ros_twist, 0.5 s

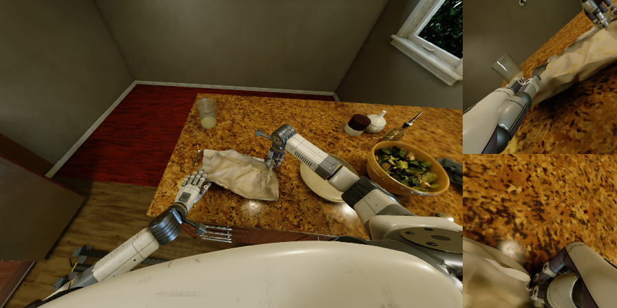R 519 -267 935, -38 27 -88, 73 -49 -47, 0, tips 14 41 126, 20 50 125, 4 48 126, -12 47 122, -28 49 109. L 398 87 954, 32 -14 -94, -86 38 -35, 29, tips 56 -104 74, 27 -143 96, 4 -153 102, -18 -145 97, -40 -123 85. Base. Head -9 53. Camera 121 -11 1598, 59 -10 -80, -16 -99 0

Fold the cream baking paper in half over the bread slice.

right_twist: {linear: {x: 0.000, y: 0.000, z: 0.000}, angular: {x: 0.00, y: 0.00, z: 0.00}}
right_gripper: {position: 0.000}
right_thumb: {thumb_x: 0.000, thumb_y: 0.000, thumb_z: 0.000}
right_index: {index_x: 0.000, index_y: 0.000, index_z: 0.000}
right_middle: {middle_x: 0.000, middle_y: 0.000, middle_z: 0.000}
right_ring: {ring_x: 0.000, ring_y: 0.000, ring_z: 0.000}
right_little: {little_x: 0.000, little_y: 0.000, little_z: 0.000}
left_twist: {linear: {x: -0.013, y: 0.024, z: -0.092}, angular: {x: -0.02, y: -0.04, z: 0.00}}
left_gripper: {position: 0.029}
left_thumb: {thumb_x: 0.000, thumb_y: 0.000, thumb_z: 0.000}
left_index: {index_x: 0.000, index_y: 0.000, index_z: 0.000}
left_middle: {middle_x: 0.000, middle_y: 0.000, middle_z: 0.000}
left_ring: {ring_x: 0.000, ring_y: 0.000, ring_z: 0.000}
left_little: {little_x: 0.000, little_y: 0.000, little_z: 0.000}
cmd_vel: {linear: {x: 0.000, y: 0.000}, angular: {z: 0.000}}
head: {pan: 0.00, tilt: 0.00}
